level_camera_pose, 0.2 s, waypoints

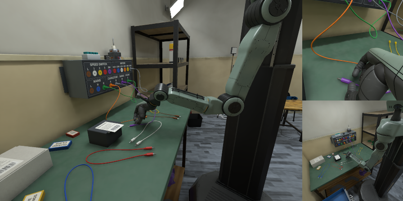R -103 347 734, -42 90 -13, -29 0 96, 7, tips 22 38 129, 24 75 131, 8 52 89, -13 49 80. Base. Camera 1173, -1 28 96, 100 3 0
R474587434458590487471500596007t500500500i500500500m500500500r500500500 B500500500

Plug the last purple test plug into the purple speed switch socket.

R470593434459590485466500594007i500501500
